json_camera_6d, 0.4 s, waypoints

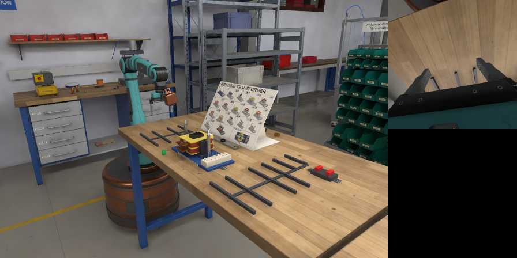R -191 -104 1631, 3 95 31, 86 -18 48, 110. Base. Camera 495, -3 -95 -31
{"arm": {"position": [-0.191, -0.104, 1.631], "rotation": [-0.513, -0.255, 0.820, 0.858, -0.184, 0.479], "gripper": 0.110}, "base": [0.000, 0.000, 0.000]}

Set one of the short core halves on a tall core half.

{"arm": {"position": [-0.191, -0.104, 1.632], "rotation": [-0.513, -0.255, 0.820, 0.858, -0.183, 0.480], "gripper": 0.110}, "base": [0.031, 0.108, -0.007]}
